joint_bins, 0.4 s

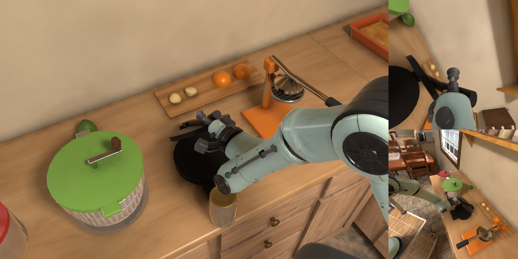R joints -64 31 2 121 8 -60 95, 613 486 1175, 53 85 -4, 16 -6 99, 40. Camera 52 286 1805, 61 24 -76, 31 -95 -5

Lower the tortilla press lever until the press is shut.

138 126 121 160 59 119 137 255
